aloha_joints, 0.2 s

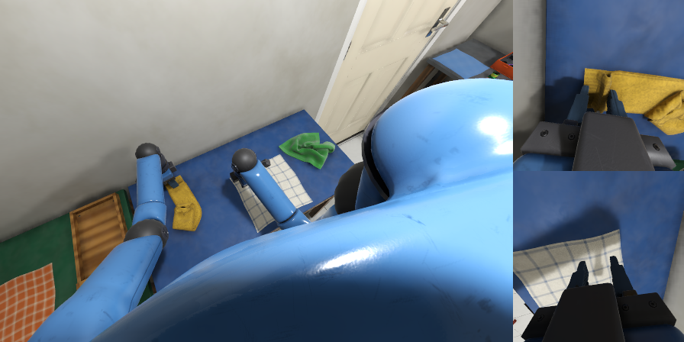R joints -12 -7 120 -3 -102 -79, 420 -153 881, 20 0 -98, 98 0 20, 40. L joints -11 32 55 1 -89 -74, 600 111 805, -4 -1 -100, -100 -8 4, 34. Torso joints 706. Base. Camera 86 -32 1613, 41 -23 -88, -50 -87 0
[-0.192, 0.561, 0.954, 0.015, -1.555, -1.297, 0.36, -0.210, -0.116, 2.102, -0.044, -1.785, -1.376, 0.43, 0.706, 0.000, 0.000, 0.000]

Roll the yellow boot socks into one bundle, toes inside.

[-0.191, 0.567, 0.904, 0.015, -1.510, -1.299, 0.36, -0.210, -0.115, 2.102, -0.044, -1.785, -1.376, 0.43, 0.706, 0.000, 0.000, 0.000]
